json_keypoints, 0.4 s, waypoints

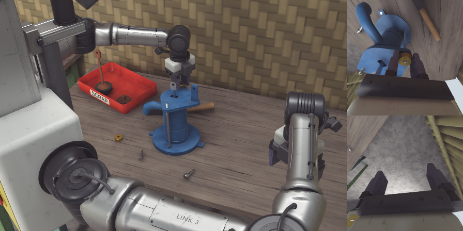R 461 -401 357, 0 0 -100, 0 -100 0, 94. L 622 216 215, 0 0 -100, 100 -3 0, 29. Base. Camera -169 -809 1083, 47 63 -62, 79 -62 -4
{"right": {"points": [461.1, -400.3, 476.8, 461.1, -343.6, 356.7, 461.2, -457.6, 356.9]}, "left": {"points": [622.4, 215.9, 334.9, 646.7, 215.6, 214.9, 597.9, 217.2, 215.0]}, "base": [0.0, 0.0, 0.000]}

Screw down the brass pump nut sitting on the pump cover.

{"right": {"points": [461.0, -400.5, 477.1, 460.9, -343.6, 357.0, 461.0, -457.6, 357.2]}, "left": {"points": [622.1, 216.1, 334.9, 633.1, 200.2, 214.9, 611.8, 232.6, 214.9]}, "base": [-0.1, 0.0, 0.000]}
